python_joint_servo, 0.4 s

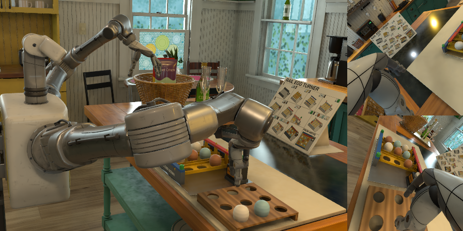R joints 106 98 -97 118 129 -53 -32, 538 -346 119, 1 0 -100, 46 89 1, 33, tips 13 17 134, 17 85 136, 7 47 80, -11 44 71. L joints 68 88 -22 117 100 -90 31, 543 359 296, 0 0 -100, -94 34 0, 104, tips 9 10 133, 25 -112 135, 6 -113 135, -11 -113 131. Torso joints 570. Base. Camera -71 -1136 561, 44 86 -27, 89 -45 4
right.servo_j([1.856, 1.703, -1.698, 2.054, 2.247, -0.920, -0.561])
right.gripper.move(0.033)
right.move_thumb(0.013, 0.017, 0.134)
right.move_index(0.017, 0.085, 0.136)
right.move_middle(0.007, 0.047, 0.080)
right.move_ring(-0.011, 0.044, 0.071)
left.servo_j([1.193, 1.539, -0.381, 2.036, 1.744, -1.573, 0.549])
left.gripper.move(0.104)
left.move_thumb(0.009, 0.010, 0.133)
left.move_index(0.025, -0.112, 0.135)
left.move_middle(0.006, -0.113, 0.135)
left.move_ring(-0.011, -0.113, 0.131)
torso.move(0.570)
base.move(0.000, 0.000, 0.000)

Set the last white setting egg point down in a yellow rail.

right.servo_j([1.793, 1.851, -1.677, 1.996, 2.292, -1.023, -0.713])
right.move_ring(-0.011, 0.043, 0.070)
left.servo_j([1.193, 1.538, -0.383, 2.035, 1.742, -1.574, 0.548])
